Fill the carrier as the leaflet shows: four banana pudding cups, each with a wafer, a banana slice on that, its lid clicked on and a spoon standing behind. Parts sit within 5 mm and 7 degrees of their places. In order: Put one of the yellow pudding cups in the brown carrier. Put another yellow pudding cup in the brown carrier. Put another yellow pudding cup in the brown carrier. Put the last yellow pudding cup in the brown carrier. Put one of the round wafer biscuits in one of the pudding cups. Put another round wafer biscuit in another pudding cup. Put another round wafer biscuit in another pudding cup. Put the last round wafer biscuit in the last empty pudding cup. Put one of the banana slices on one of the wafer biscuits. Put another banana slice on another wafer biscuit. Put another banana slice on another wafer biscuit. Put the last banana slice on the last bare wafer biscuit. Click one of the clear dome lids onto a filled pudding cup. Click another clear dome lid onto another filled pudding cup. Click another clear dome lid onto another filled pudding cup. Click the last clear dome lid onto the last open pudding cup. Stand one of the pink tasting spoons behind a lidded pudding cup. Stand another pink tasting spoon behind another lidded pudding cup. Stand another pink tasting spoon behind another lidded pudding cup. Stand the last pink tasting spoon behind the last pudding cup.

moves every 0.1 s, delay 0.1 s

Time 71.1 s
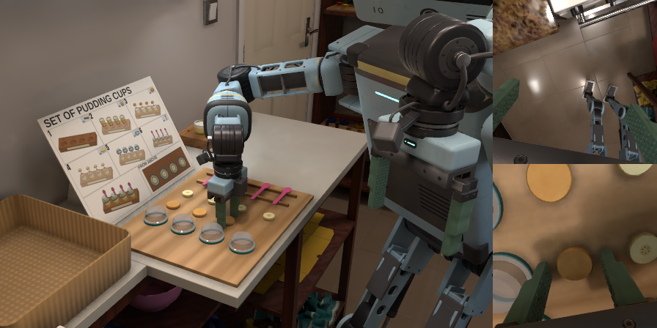C525 R494672528501600500548500588051e497610605 L555589390501600500449500586110e629540408

R500500500500500500482
hold
hold
hold
hold
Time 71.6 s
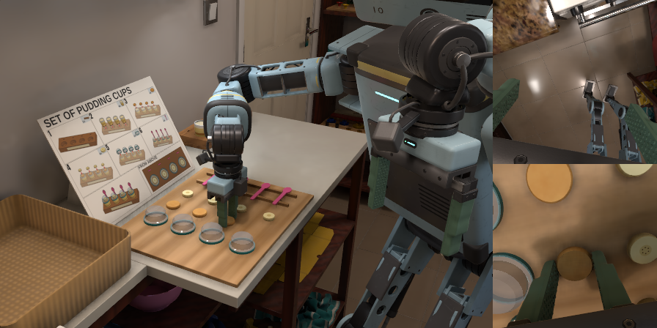C525 R494672529501600500548500588036e497610606 L555589390501600500449500586110e629540408

R500500500500500500495
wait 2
R500493501
R500485504
R499477514
R499474527
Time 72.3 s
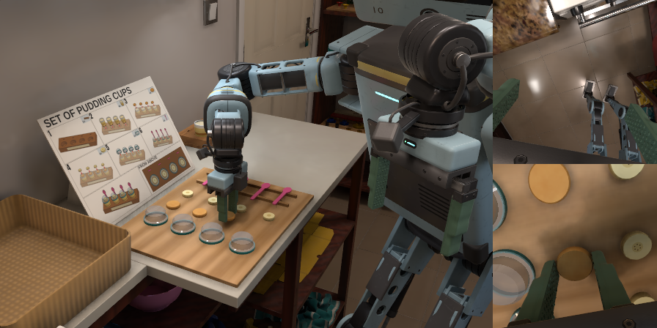C525 R494668530500600500548500588036e497609606 L555589390501600500449500586110e629540408

R499480541
R499489550
R499495554
R499496554
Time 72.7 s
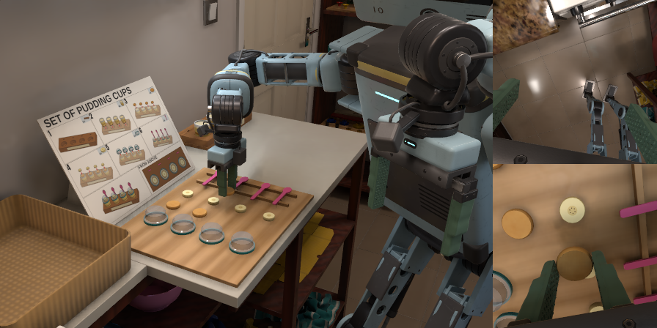C525 R492661552500600500548500588036e507602628 L555589390501600500449500586110e629540408

R499496554
R499495554
R498495554501500500500
R499496554
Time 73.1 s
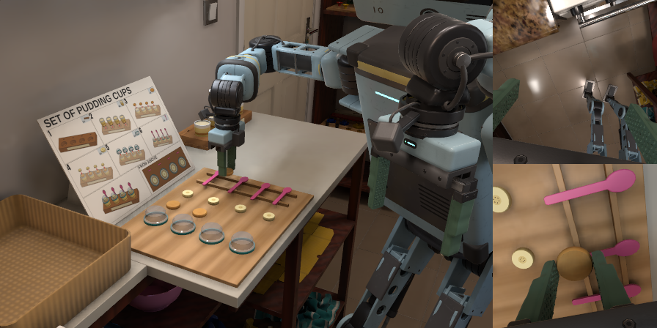C525 R491659572500600500548500588036e518597642 L555589390501600500449500586110e629540408

R499496555
R499495554
R499495554e539488519
R498496554e536491515
